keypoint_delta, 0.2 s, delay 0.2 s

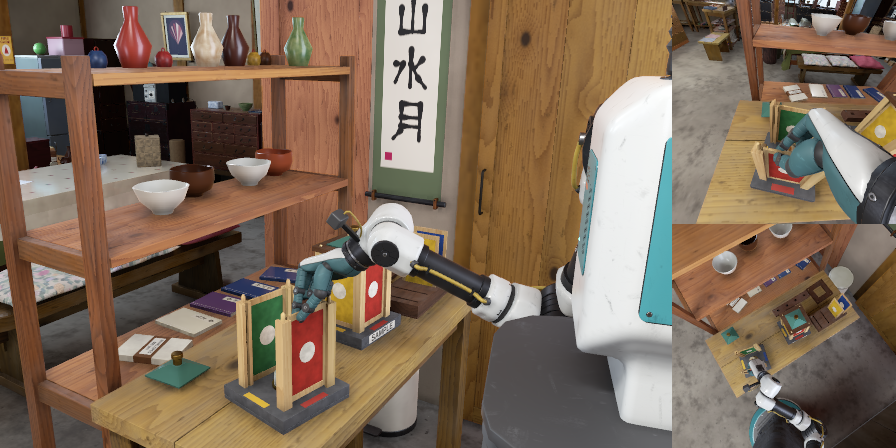R -61 439 971, -40 86 -32, -63 -1 77, 0, tips 16 37 124, 17 50 125, 6 45 63, -10 43 56, -22 42 51. Base. Camera 640, 0 27 96, 100 -1 0

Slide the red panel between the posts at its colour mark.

R500503500501501500501501500t503513495i501494498m500500500r500500500l500500500 B500500500
